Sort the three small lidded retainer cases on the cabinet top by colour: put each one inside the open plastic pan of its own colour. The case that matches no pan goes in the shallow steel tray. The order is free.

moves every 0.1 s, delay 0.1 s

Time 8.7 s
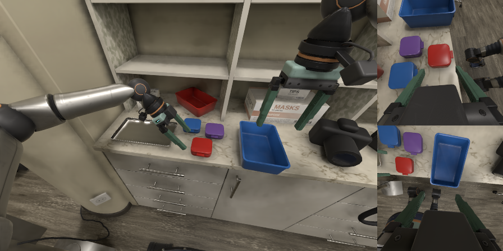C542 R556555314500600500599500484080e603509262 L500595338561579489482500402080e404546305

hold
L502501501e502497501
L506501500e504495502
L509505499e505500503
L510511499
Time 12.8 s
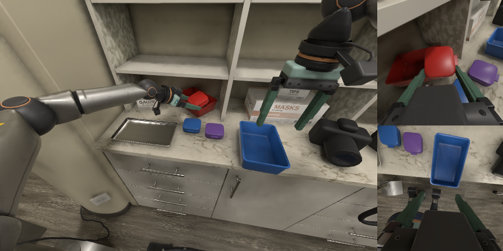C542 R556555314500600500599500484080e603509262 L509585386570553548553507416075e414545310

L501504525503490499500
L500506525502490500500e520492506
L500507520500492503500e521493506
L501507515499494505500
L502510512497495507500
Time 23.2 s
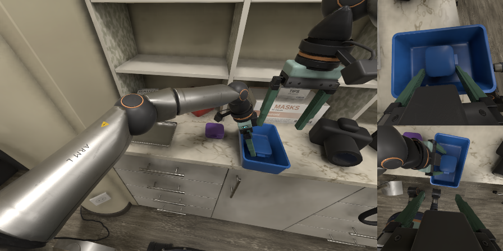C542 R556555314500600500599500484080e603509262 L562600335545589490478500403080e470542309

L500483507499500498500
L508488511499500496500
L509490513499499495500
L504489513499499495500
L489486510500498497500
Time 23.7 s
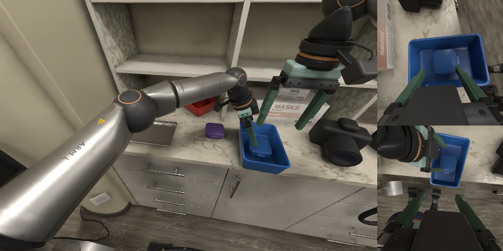C542 R556555314500600500599500484080e603509263 L562592339549587489478500402080e472541308

L475484505500498500500e470485509
L462481504500497502500
L456482505500497504500
L455492513501498506500
L459504521501499507500
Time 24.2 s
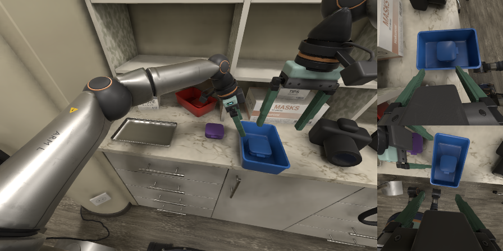C542 R556555314500600500599500484080e604509263 L548583343549587492483500401080e456535312

L459512526500499507500e488500502
L458515526500499507500
L462516524501499507500
L469519520501499507500
L481522514
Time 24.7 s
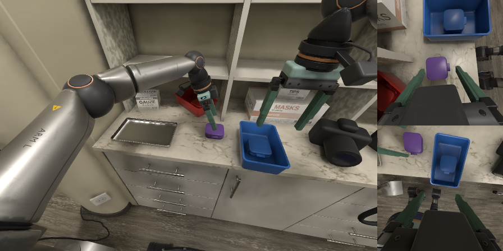C542 R556555314500600500599500484080e604509263 L526589356538592494485500401080e448535314

L493522506500500502500
L499514502
hold
hold
hold
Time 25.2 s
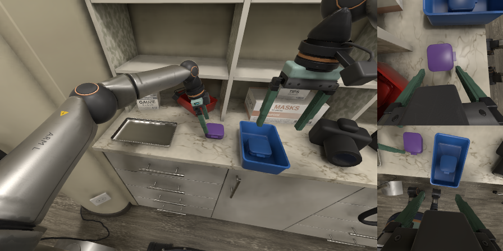C542 R556555314500600500599500484080e603509263 L521597360534594495485500401080e448540314

hold
L502504499
L504508498
L506513498
L506515499501501500500
L505515499
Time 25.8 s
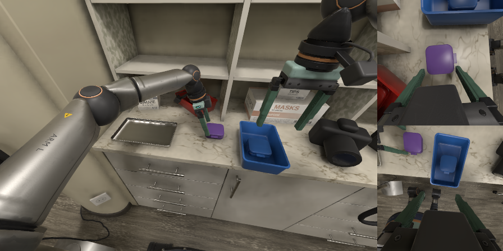C542 R556555314500600500599500484080e603509263 L523602359534594495485500401080e450542315

L505513499500500500500
L503509499
L502505500
hold
hold
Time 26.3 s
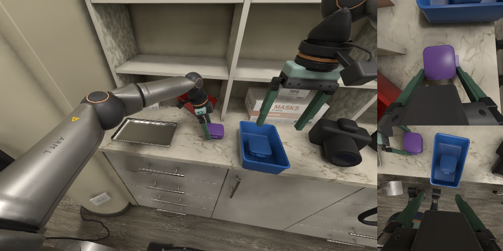C542 R556555314500600500599500484080e604509263 L525606359534594495485500401080e451545315

L500500500500500500484
hold
hold
hold
hold
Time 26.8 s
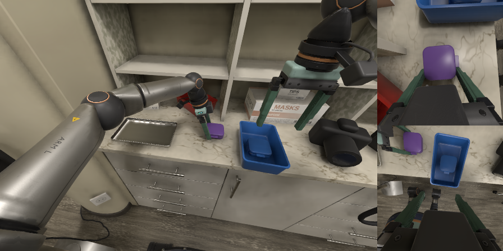C542 R556555314500600500599500484080e603509263 L525606359534594495485500401074e451545315

hold
L497491500e498491500
L492483500
L478481500
L465486499
L454489500
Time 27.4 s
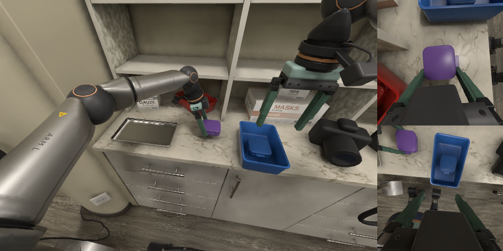C542 R556556314500600500599500484080e603509263 L518600359534594495485501401074e446541315

L448492499e454493495
L445495500e455493492
L446497499
L445499499499501500500
L445501499
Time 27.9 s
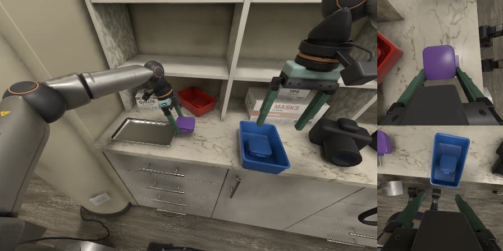C542 R556555314500600500599500484080e603509263 L490597360534594496485501401074e422537311

L445504500e465503485
L448506500e470502485
L456506500
L468505499
L482502500
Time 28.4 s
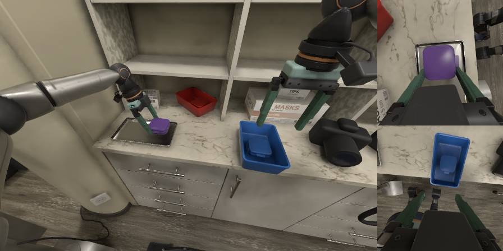C542 R556555314500600500599500484080e604509263 L463599360534594495484501401074e404540304

L493501500
hold
hold
L494501501500501500500
L488503503499502500500
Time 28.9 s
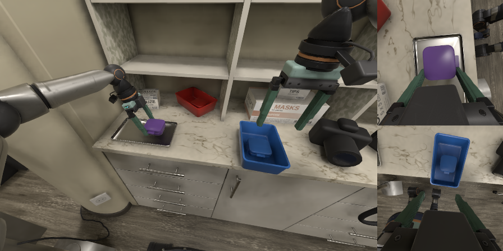C542 R556555314500600500599500484080e603509263 L460599360533594495484501401074e401540303

L489508503
L494511501500501500500
L498511500
L500508500500500500510
hold
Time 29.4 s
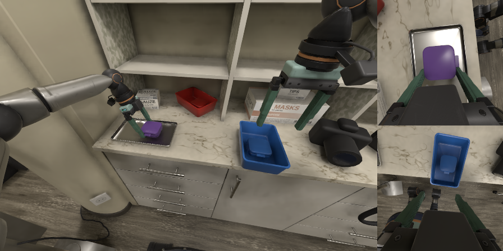C542 R556555314500600500599500484080e604509263 L456604361533594494482500402074e400543302

L500501500
hold
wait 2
L496490501
L493479501
L492471501e497486495
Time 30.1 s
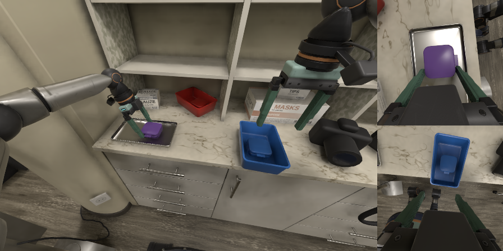C542 R556555314500600500599500484080e603509262 L455602361533594494482500402080e400543302

L492470499
L494471494
L498475489
L502475485
L505475482
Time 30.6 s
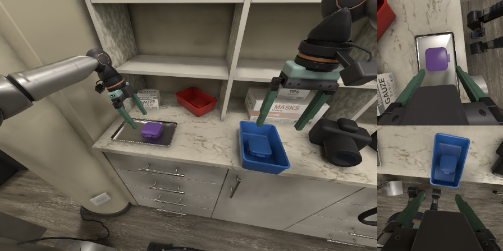C542 R556555314500600500599500484080e603509263 L452587358533594494482500402080e398537300

L507476482
L507480485
L504489491
hold
hold
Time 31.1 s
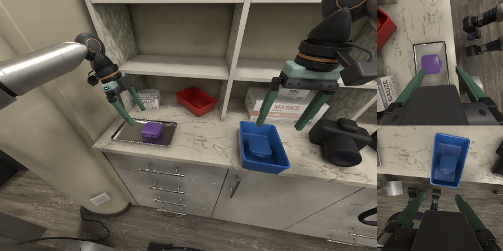C542 R556555314500600500599500484080e603509263 L455577351533594494482500402080e395533296

hold
hold
hold
hold
hold
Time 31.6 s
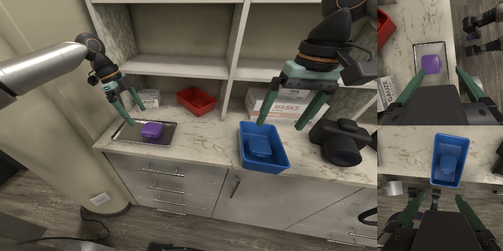C542 R556555314500600500599500484080e604509263 L455577351533594494482500402080e395533296

hold
hold
hold
hold
hold
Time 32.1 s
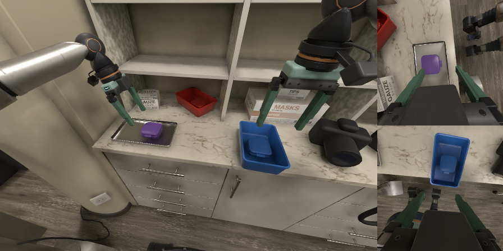C542 R556555314500600500599500484080e604509263 L455577351533594494482500402080e395533296

done
